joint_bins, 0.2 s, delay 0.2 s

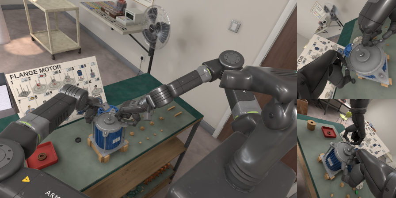R joints 114 36 -117 121 60 -47 67, 435 -51 1041, 6 3 -100, 83 55 6, 6, tips 17 31 106, 18 60 107, 7 44 65, -10 41 58, -22 40 53. L joints 101 32 -105 90 96 -44 6, 535 51 1040, 0 0 -100, -62 78 0, 5, tips 17 -32 107, 18 -61 108, 7 -44 67, -10 -42 59, -22 -40 53. Torso joints 349. Base. Camera -4 337 1664, 52 -59 -62, -64 -75 17

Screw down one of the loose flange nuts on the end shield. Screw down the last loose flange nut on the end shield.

126 131 127 115 190 146 34 14 128 128 128 127 128 128 128 128 128 128 128 128 128 128 128 121 125 142 135 95 99 185 14 128 128 128 128 128 128 128 129 129 128 129 129 128 127 129 127 128 128 128
